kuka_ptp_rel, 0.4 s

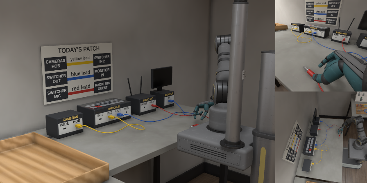R joints 55 36 -10 114 58 70 -99, 310 -189 47, -7 62 -78, 99 12 0, 14, tips 13 21 104, 13 58 105, 6 37 62. Torso joints 524. Base. Camera -601 1242 522, 67 -71 -20, -73 -69 0

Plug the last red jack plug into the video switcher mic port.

PTP_REL {A1 0.04, A2 0.06, A3 0.01, A4 0.04, A5 0.02, A6 -0.04, A7 -0.10}
GRIP(13.8)
